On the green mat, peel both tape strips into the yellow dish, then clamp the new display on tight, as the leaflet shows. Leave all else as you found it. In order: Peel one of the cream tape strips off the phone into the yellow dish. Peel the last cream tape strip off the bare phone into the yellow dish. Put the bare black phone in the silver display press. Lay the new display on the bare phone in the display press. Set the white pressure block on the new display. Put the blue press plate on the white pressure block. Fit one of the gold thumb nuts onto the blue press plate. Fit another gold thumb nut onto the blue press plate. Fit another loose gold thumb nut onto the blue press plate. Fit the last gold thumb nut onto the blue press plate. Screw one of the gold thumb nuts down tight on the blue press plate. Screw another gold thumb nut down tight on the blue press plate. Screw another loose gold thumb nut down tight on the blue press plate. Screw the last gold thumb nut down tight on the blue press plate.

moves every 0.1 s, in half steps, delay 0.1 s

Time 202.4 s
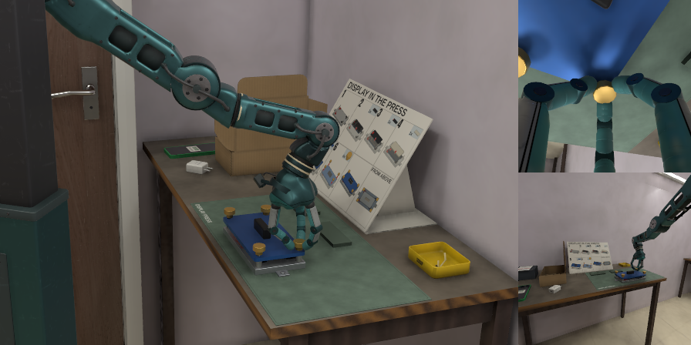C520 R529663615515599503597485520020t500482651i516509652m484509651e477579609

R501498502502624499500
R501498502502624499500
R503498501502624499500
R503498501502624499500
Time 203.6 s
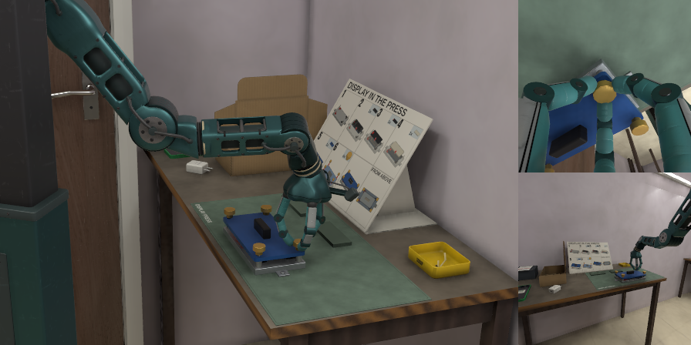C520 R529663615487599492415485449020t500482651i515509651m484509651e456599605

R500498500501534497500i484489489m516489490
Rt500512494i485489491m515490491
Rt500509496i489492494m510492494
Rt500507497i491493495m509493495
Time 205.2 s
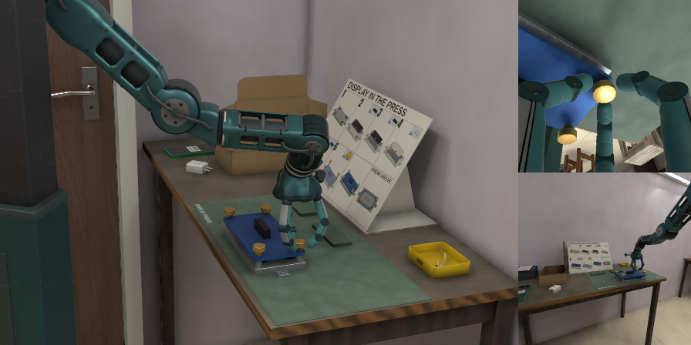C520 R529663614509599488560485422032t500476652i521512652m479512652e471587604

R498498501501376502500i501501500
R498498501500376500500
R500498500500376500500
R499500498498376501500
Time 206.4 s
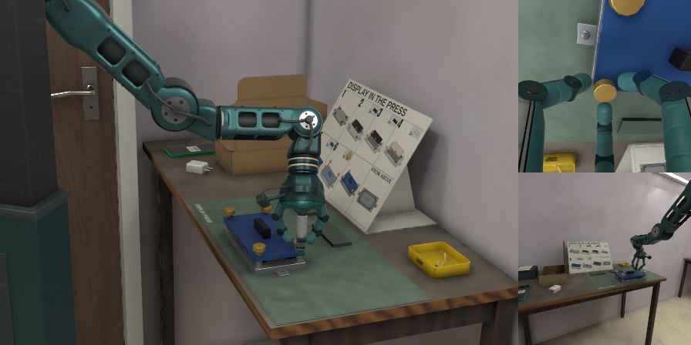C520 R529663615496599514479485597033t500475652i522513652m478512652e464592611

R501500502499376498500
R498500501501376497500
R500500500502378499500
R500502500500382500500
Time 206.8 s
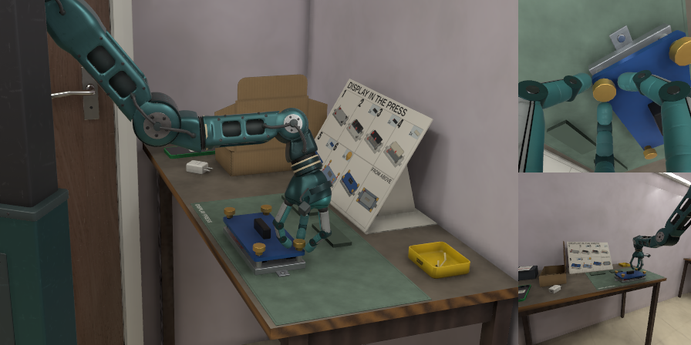C520 R529663615486599506412485544033t500475652i522513652m478512652e456598609

R501500502499410498500
R502500499501458497500
hold
hold
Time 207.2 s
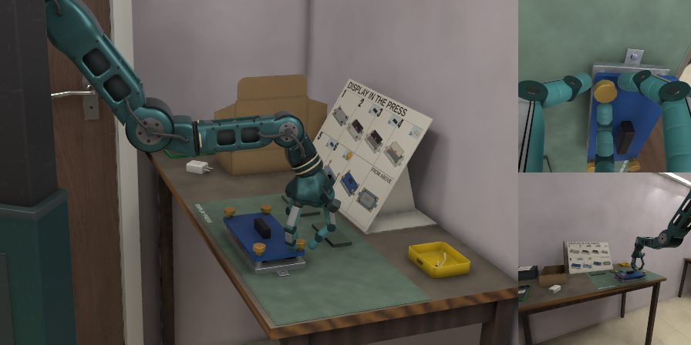C520 R530663615486599501401486506033t500475652i522513652m478512652e455600607

R498500501
R498500501500510500500t500505500i496497500m505497500
R497502499500526500500t500510500i491495500m509495500
R497502499501562502500t500511500i491495500m509495500
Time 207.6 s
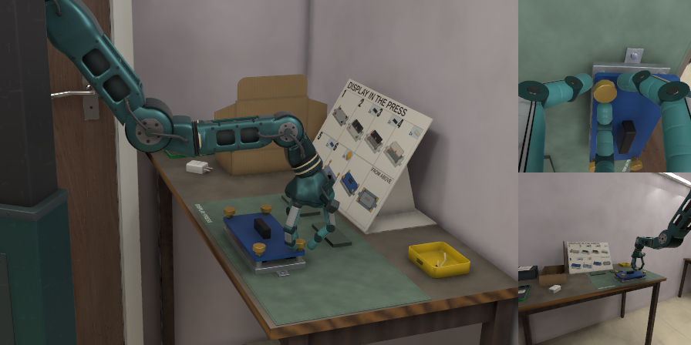C520 R529663615486599502402486514025t500480652i519511652m482510652e455600607

R497500499501598502500t500502499i497498498m504498498
R497502499498618501500t500507495i491495494m510494493
R497502499498624501500t500513492i484491489m517490488
R497500499498624501500t500515493i483490490m518489489
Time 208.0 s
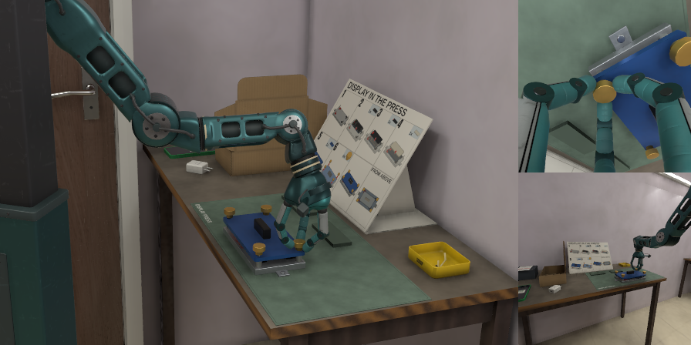C520 R529663615490599511432486572021t500481652i516509651m484509652e457598609

R497498499500624500500
R497498499500624500500
R498498501501626502500
R498498501501624502500
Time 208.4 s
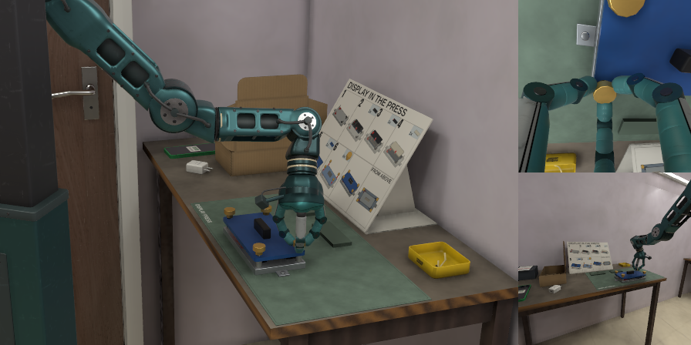C520 R529663615504599514525485596020t500482651i516509651m484509651e468589612

R498498501501624502500
R499498503500624500500
R499498503500624500500
R499498503501624502500
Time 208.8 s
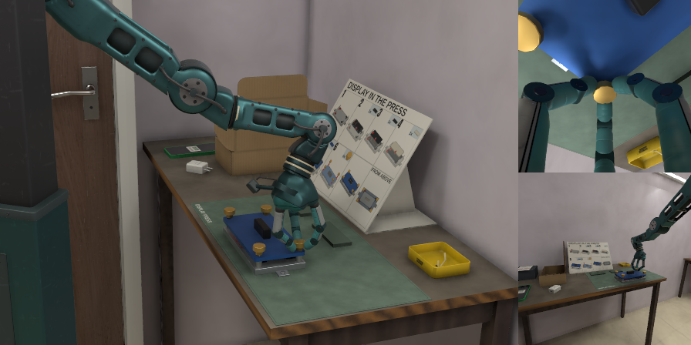C520 R529663615514599506590485540020t500482651i516509651m484509651e476580610

R501498502501624502500
R501498502500624500500
R501498502502624499500
R501498502502624499500
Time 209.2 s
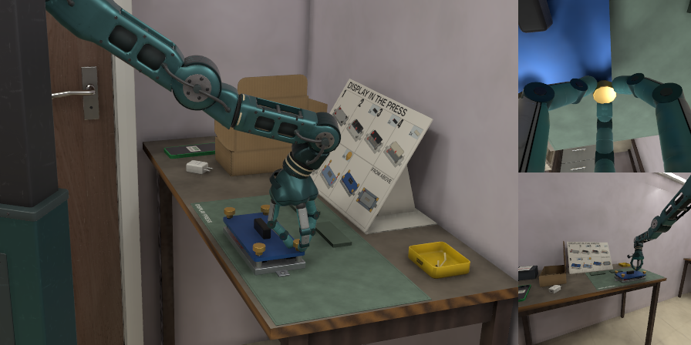C520 R529663615513599494592486464020t500482651i516509651m484509651e477579607

R503498501502624499500
R503498501501624497500
R503498501499624498500
R502498499500624500500
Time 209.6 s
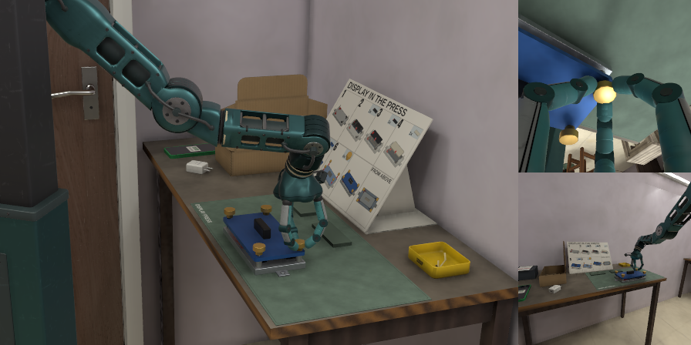C520 R529663615503599485519485403020t500482651i516509651m484509651e466591603

R502498499502624499500
R502498499499624498500t500514493i484490491m517489490
R502498499499624498500i485490491m517489490
R501498497499622498500i485490491m517489490
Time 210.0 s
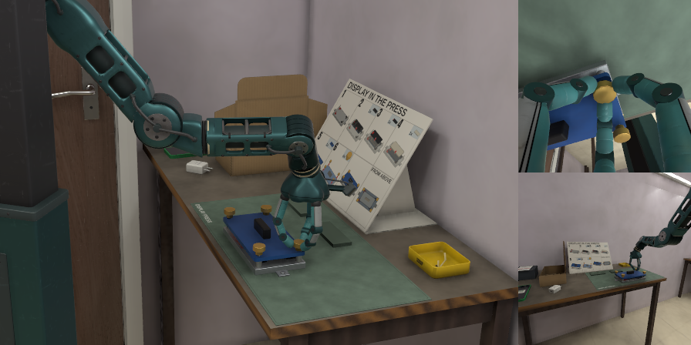C520 R529663615490599489436485425020t500482651i516509651m484509651e458598604

R501498497499616498500i485490491m517489490
R500498500499580498500i485490491m517488490
R500498500i485490491m517488490
R500498500500508500500t500512494i486491492m515489491
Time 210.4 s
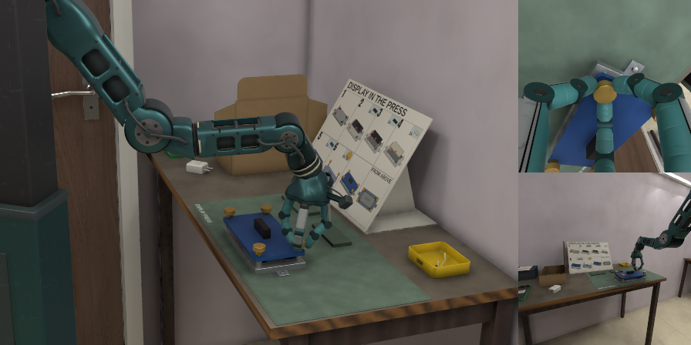C520 R529663615487599496405486472020t500482651i516509651m484509651e455600606

Rt500509496i490493495m511492494
Ri490493495m511492494
R500498500500498500500t500508496i492494496m509493495
R500498500500490500500t500503498i496497498m504497498
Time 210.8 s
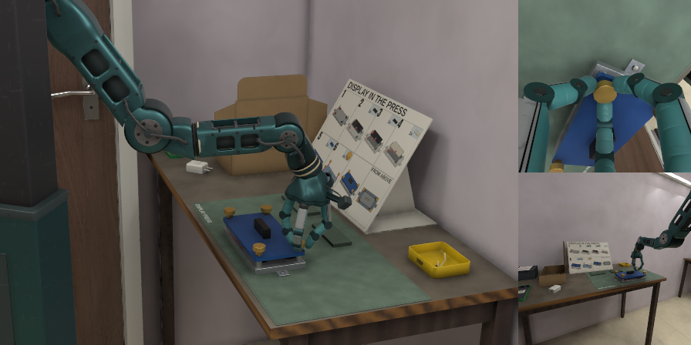C520 R529663615487599496405486472020t500482651i516509651m484509652e455600606

R500498500500478500500t500499500i500500499m499500500
R498498501498446501500t500499500i501500500
R498500501498408501500t500499500i501501500m499501500
R498500501501386502500t500498500i502501500m499501500
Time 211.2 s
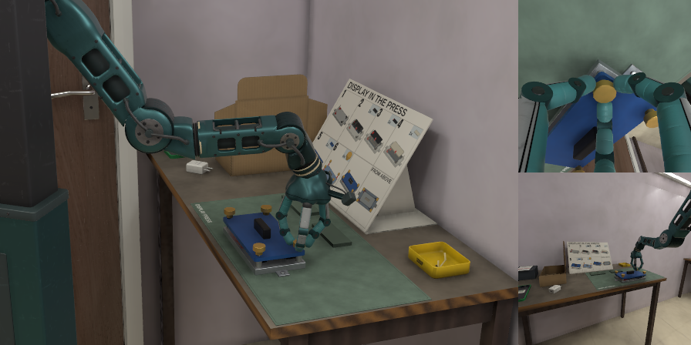C520 R529663615489599490422485439024t500479652i518510652m482510652e456599605

R498500501501378502500t500498500i502501500m498501500
R498500501502376499500
R498500501502376499500
R497500499501376502500t500499500i502501500m498501500
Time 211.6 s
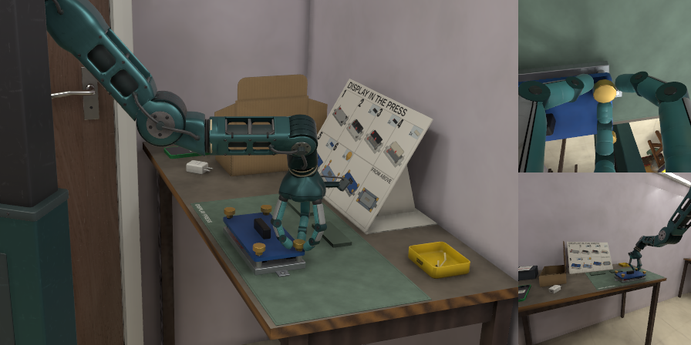C520 R529663615499599486487486402028t500477652i519511652m481511652e461595603

R499500498501376502500t500498500m498501500
R499500498500376500500
R500498500500376500500t500498501i501501501
R498498501498376501500
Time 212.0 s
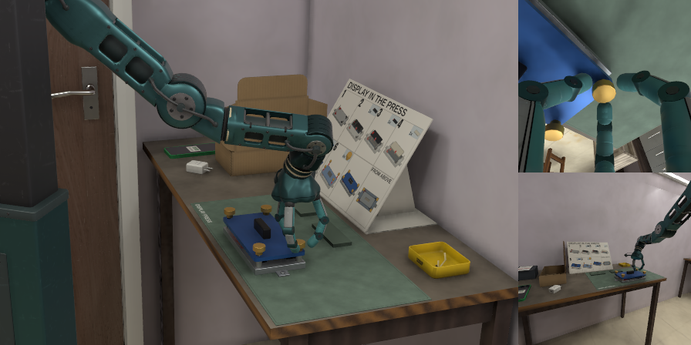C520 R529663615512599491576485437032t500475652i521512652m479512652e473584605

R500498500498376501500
R497500499500376500500m499500500
R499498498501376502500
R499500498498374501500
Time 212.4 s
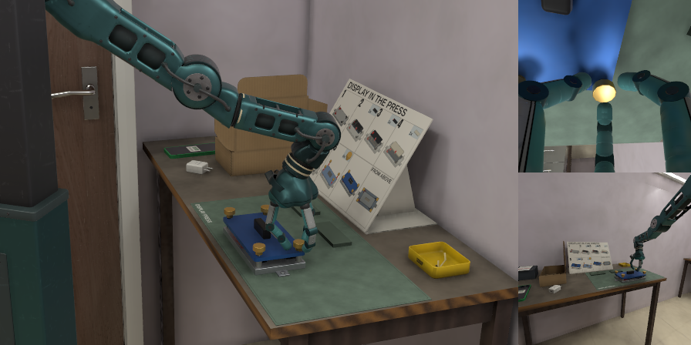C520 R529663614514599504597485521033t500475653i522513653m478512652e477578609

R502498499498376501500
R498502501498376501500
R503500501499376498500
R500500500499376498500
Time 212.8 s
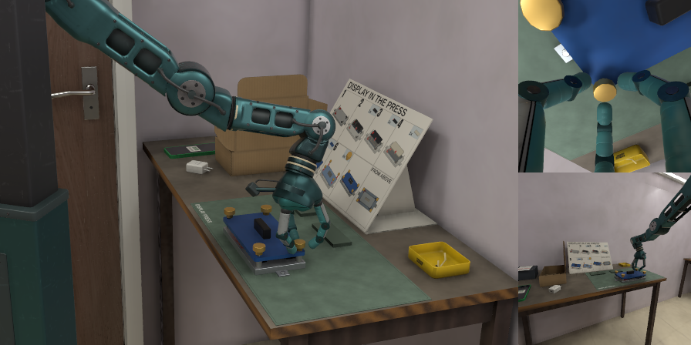C520 R529663615506599513544486588034t500475653i522513653m478513652e471585612

R500500500499376498500
R500500500500376500500
R501500502500376500500
R501500502499376498500
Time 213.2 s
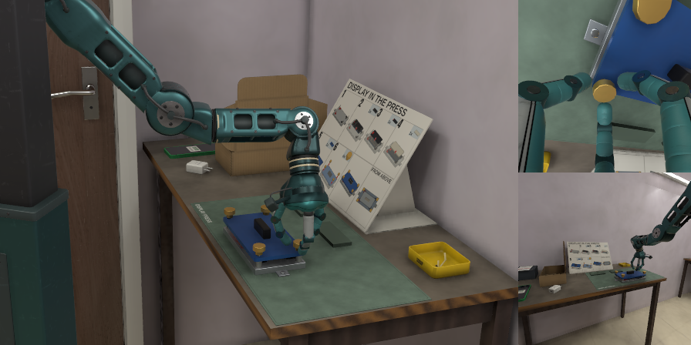C520 R529663615493599513458485590034t500475653i522513653m478513652e462594611

R501502502499376498500
R500502500500378500500
R500500500502380499500
R500500500501412497500
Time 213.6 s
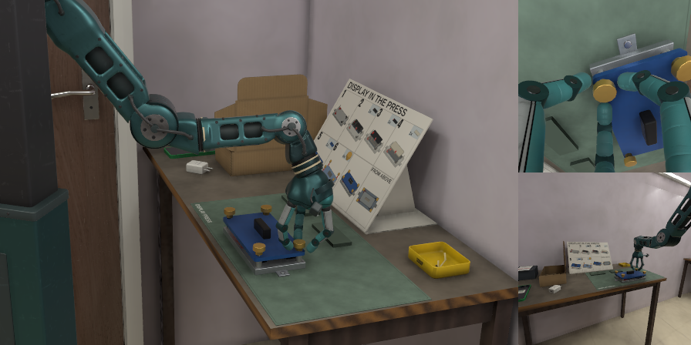C520 R529663615485599503404485524034t500475653i522513653m478513652e456599608

R500500500501458497500
R500500500
hold
hold
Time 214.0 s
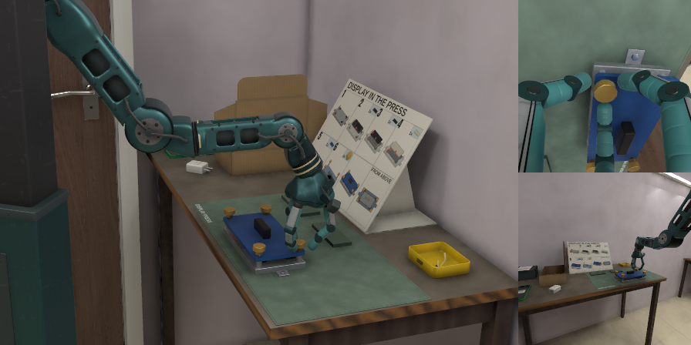C520 R530663615486599501401486506034t500475653i522513653m478513652e455600607

hold
R499500498500510500500t500504500i497498500m502499500
R499500498500526500500t500510500i492495500m507496500
R498500501499562503500t500511500i490494500m510494501
R498500501499598503500t500506500i495497500m508495500
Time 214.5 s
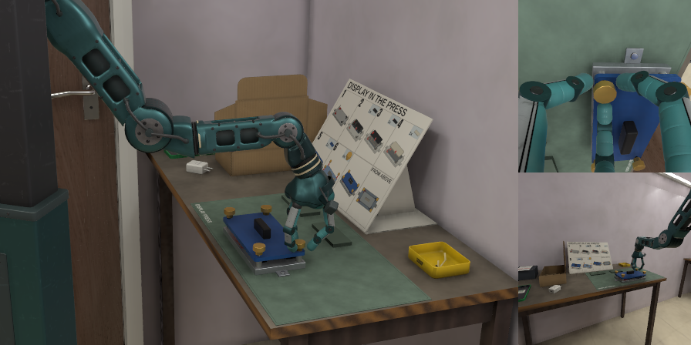C520 R529663614486599503403486519024t500480653i517510653m482511652e455599608

R497502499500618500500t500505498i496497498m503498498
R497502499500624500500t500512493i486492491m511493492
R497502499498624501500t500518490i478487486m519489487
R498500501498624501500t500521489i476486484m523487485
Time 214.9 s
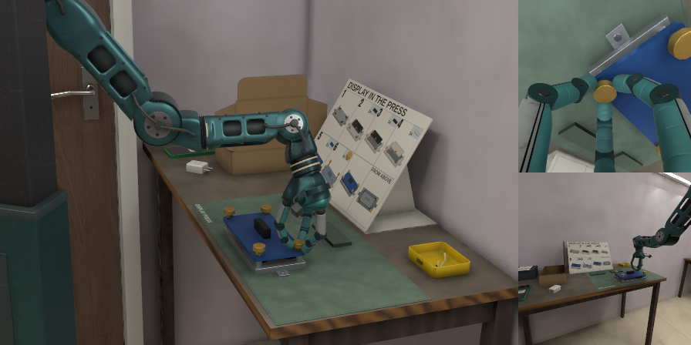C520 R529663614492599512440485579021t500481653i516509653m483510653e459596610

R498498501498624501500i476486484
R498498501501624502500
R499498503501626502500
R499498503501626502500
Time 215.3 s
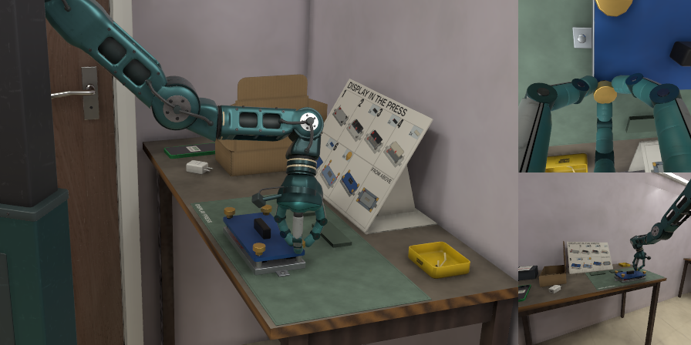C520 R529663614505599514534485593019t500482652i515509652m484509652e470586612

R499498503501626502500
R501498502501626502500
R501498502501626502500
R501498502502626499500
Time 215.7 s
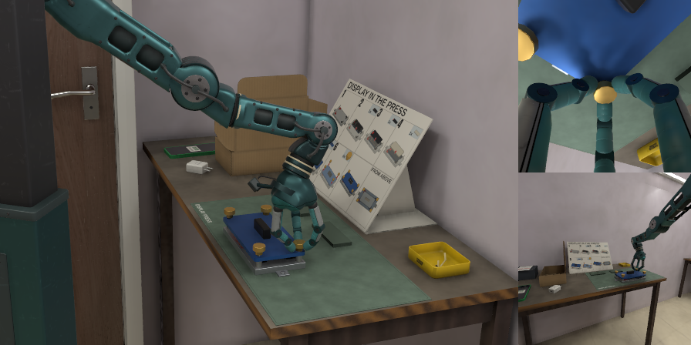C520 R529663615514599504594486531019t500482652i515509652m484509652e478576610

R501498502502626499500
R503498501502624499500
R503498501502624499500
R503498501502626499500
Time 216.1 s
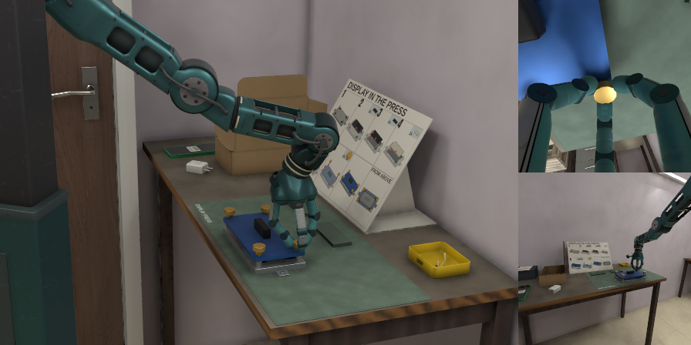C520 R529663615513599492588485455019t500482652i515509652m484509652e475581606

R502498499504626498500
R502498499503626496500
R502498499501626497500
R502498499502626499500
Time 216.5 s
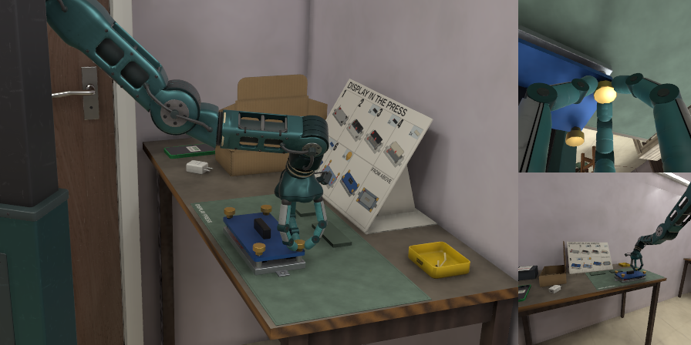C520 R529663615501599485508485401019t500482652i515509652m484509652e464593603

R501498497502624499500
R501498497499624498500
R501498497499624498500
R499498498499618498500
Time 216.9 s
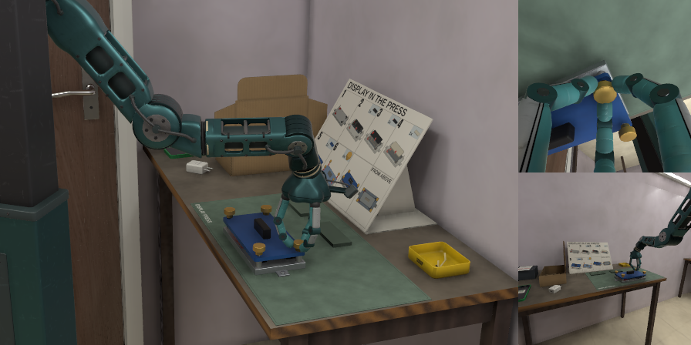C520 R529663615489599490429485431019t500482653i515509652m484509652e457598604

R499498498499582498500
R500498500499536498500
hold
R498498501499502498500
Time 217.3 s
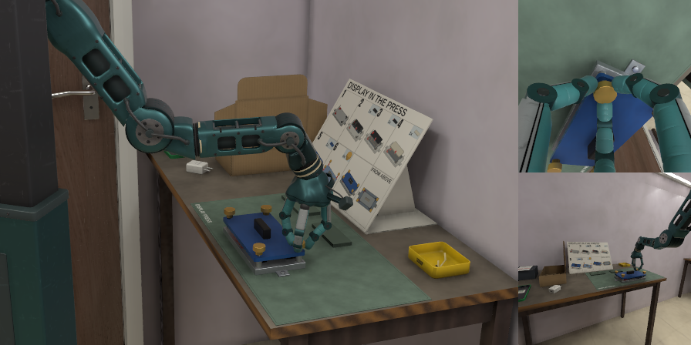C520 R529663615486599496405486471019t500482652i515509652m484509652e455600606

hold
hold
R498498501500492500500t500517491i480487487m519488488
R498498501500476500500t500507497i491494496m508495496
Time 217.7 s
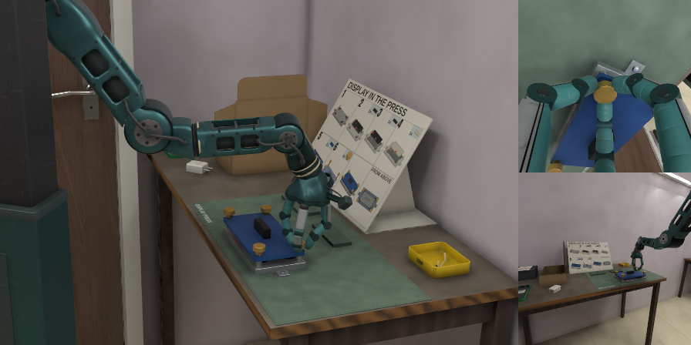C520 R529663615487599496405486470019t500482652i515509652m484509652e455600605

R497498499503446496500t500499500i501500500m499500500
R497500499503416494500t500499500
R497500499505402493500t500499500i501501500m499501500
R497500499508398494500t500499500i502501500m498501500
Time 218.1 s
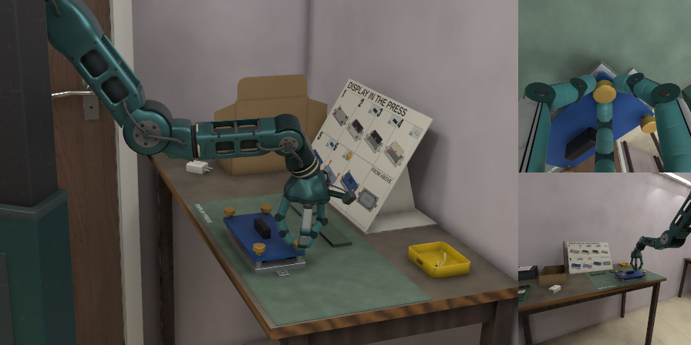C520 R529663615493599492428490432024t500480653i517510653m482510652e455600603

R499502498510398497500t500496499i504502499m496502500
R502502499510398497500t500494499i505503499
R502500499509398500500i503502499
R502498499509404500500t500498500i502501500
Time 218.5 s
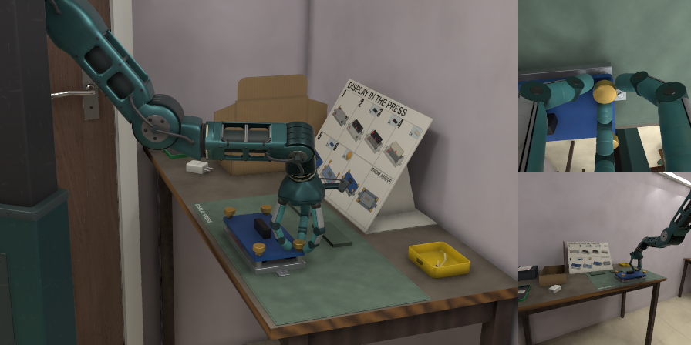C520 R529664615500600496493496400032t500475652i521512652m479512652e465592600

R500498500507440501500t500501500
hold
hold
R500498500500500500500
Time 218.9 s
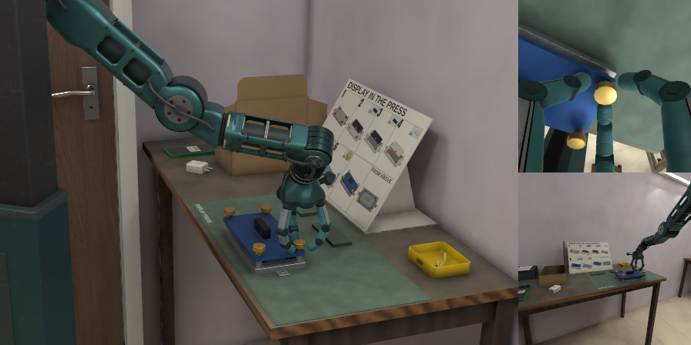C520 R529664615500600500528500404034t500475652i522513652m479512652e471587599

hold
hold
hold
hold
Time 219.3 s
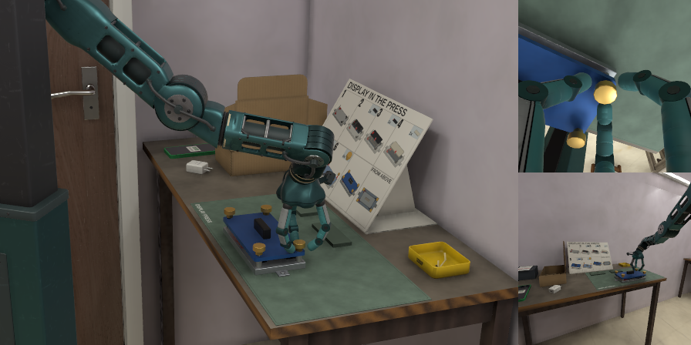C520 R529664615500600500529500404033t500475652i522513652m479512652e471586599

R502500499
R501500497
hold
hold
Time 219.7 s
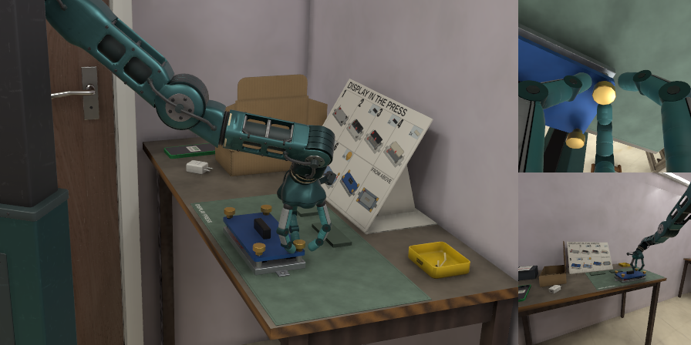C520 R529664614500600500528500404033t500475652i522513652m479512652e471586599

hold
R500500500500504500500t500505500i496498500m504497500
R498500501500508500500t500511500i491495500m509495500
R498500501500514500500t500511500i490494500m509495500
R500500500500522500500t500502498i496498498m504498498
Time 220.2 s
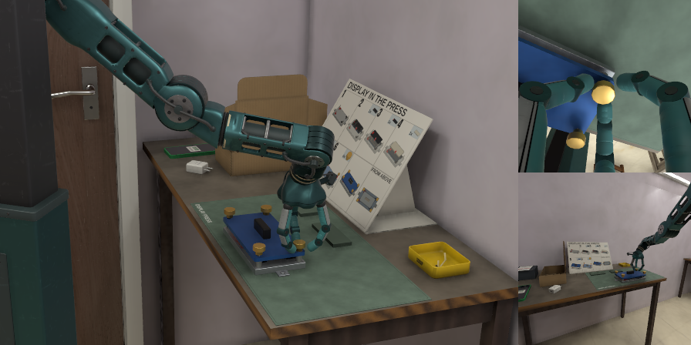C520 R529664615500600500525500403023t500480653i518510653m483510653e470588599

R502502499498546501500t500513491i483490488m518489487
R502502499498570501500t500524484i471484477m530483476
R500498500499584498500t500521488i477487483m525486482
R500496500501588497500t500523487i474485481m527484479
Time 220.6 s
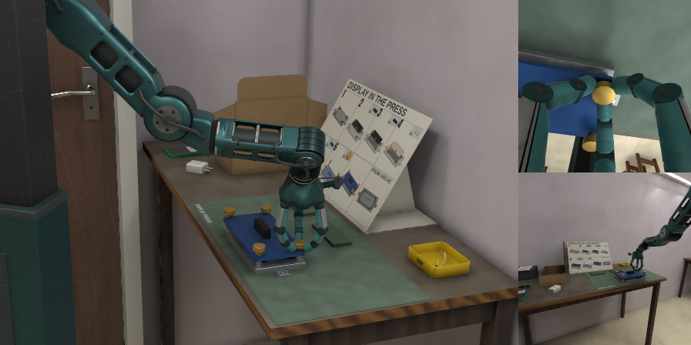C520 R529664614499600499487499401019t500481651i515509650m485509651e461596599

R500496500501588497500t500526484i471483477m531482475
R500496500499582498500t500528482i468481473m533480471
R502496499500554500500
R502496499500524500500
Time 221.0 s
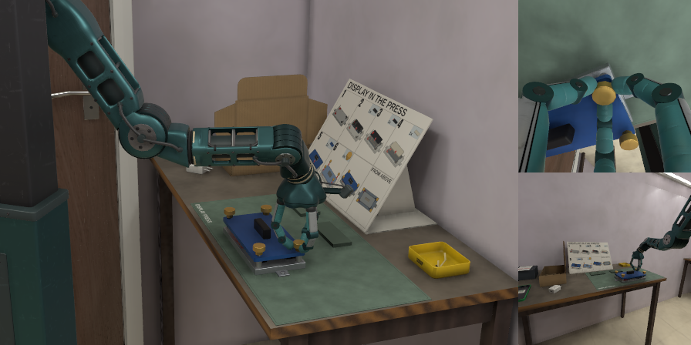C520 R529664615500600500435499424018t500482651i515509650m485509651e452602601

hold
hold
Rt500522488i475485482m527484481
R500494500t500508497i491494495m510494495
Rt500499500i501500500m500500501
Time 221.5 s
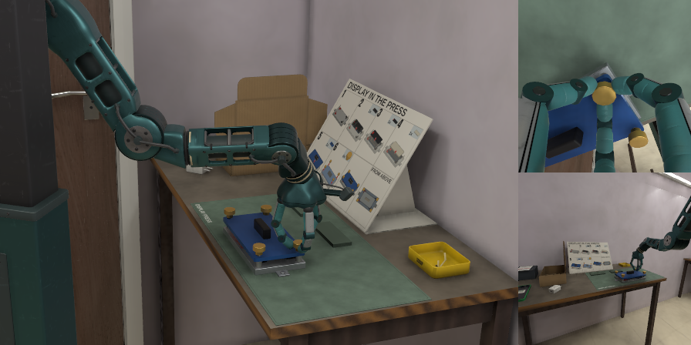C520 R529664615500600500433499426019t500482651i515509650m485509651e451602601

R500492500t500499500m499500500
R500484500t500499499i501501499m499500499
R500478500t500498499i501501499m500500498
R500476500t500497500i503501500m499501499
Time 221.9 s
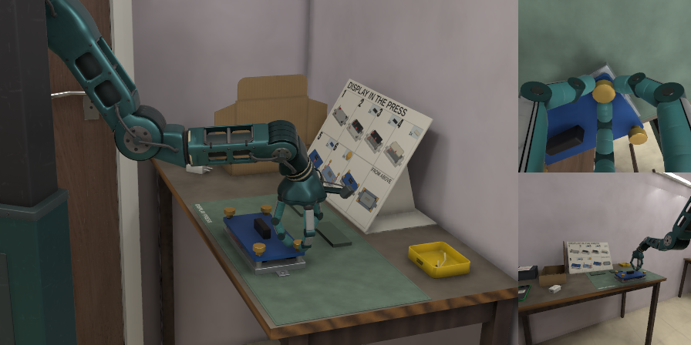C520 R529662614500600500431500427024t500479651i517510650m482510652e451602601

R498480501t500498500m498501500
R497488499t500498501i504502501m496502501
Rt500497501i504502501m496502501
Ri503502501
